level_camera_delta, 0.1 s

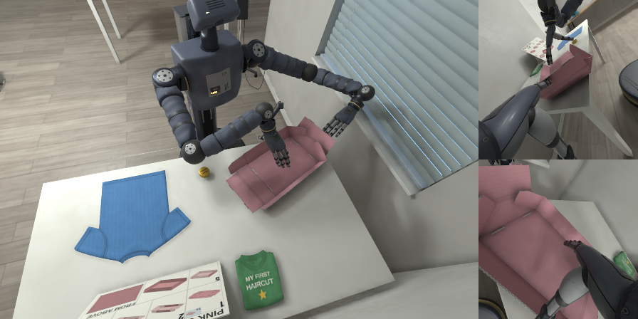R 188 815 565, -13 98 12, 73 17 -66, 96, tips 21 -32 114, 25 134 107, 4 150 104, -16 135 107, -36 120 89. L 508 832 716, -19 97 -17, 71 26 65, 96, tips 16 31 114, 25 -138 103, 4 -144 111, -17 -139 104, -37 -122 87. Base. Camera 1677, 4 85 53, 100 -5 0

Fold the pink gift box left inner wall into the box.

R492512517507502508499t500500500i500500500r500500500l499502497 L500500500t500500500i500500500m500500500r500500500l500500500 B500500500
